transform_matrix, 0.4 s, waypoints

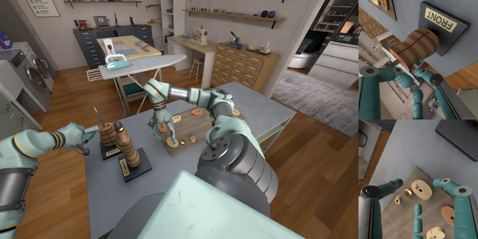R 342 -419 93, -33 12 -94, 88 -33 -35, 72, tips 0 -44 147, 38 22 146, -39 22 146. L 617 -215 149, 30 -73 -62, -23 57 -79, 9, tips 0 0 147, 17 -9 108, -16 -10 108. Base. Head -59 42. Camera 70 -75 598, 38 -63 -67, -85 -52 0
right matrix: 0.349 0.878 -0.328 0.342 0.937 -0.327 0.122 -0.419 0.000 -0.350 -0.937 0.093; gripper: 0.072; thumb: 0.000 -0.044 0.147; index: 0.038 0.022 0.146; middle: -0.039 0.022 0.146
left matrix: -0.927 -0.231 0.297 0.617 -0.376 0.572 -0.729 -0.215 -0.002 -0.787 -0.617 0.149; gripper: 0.009; thumb: 0.000 0.000 0.147; index: 0.017 -0.009 0.108; middle: -0.016 -0.010 0.108
base: 0.000 0.000 0.000
head: -1.025 0.735

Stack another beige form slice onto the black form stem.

right matrix: 0.481 0.819 -0.313 0.319 0.877 -0.449 0.170 -0.434 -0.001 -0.357 -0.934 0.065; gripper: 0.073; thumb: 0.000 -0.045 0.147; middle: -0.038 0.023 0.147
left gripper: 0.010; index: 0.017 -0.010 0.108; middle: -0.016 -0.009 0.108
